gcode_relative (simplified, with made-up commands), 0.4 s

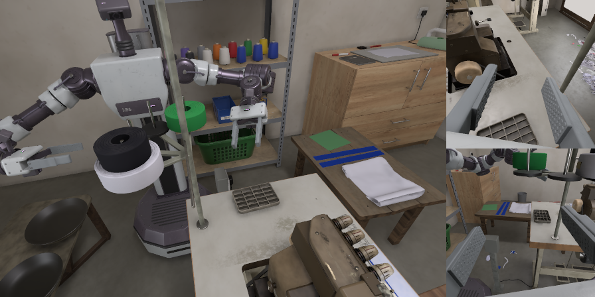R 459 -153 265, -10 99 -7, 96 11 27, 104. L 550 339 250, 86 -35 -36, -44 -87 -21, 60. Camera 1061 187 625, -80 13 -59, 21 98 -6

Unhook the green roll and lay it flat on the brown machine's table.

T1 G91 G1 X0.0 Y-0.1 Z0.0
T2 G91 G1 X15.7 Y-19.9 Z14.0 A0.9 B5.8 C-2.9 S59.5
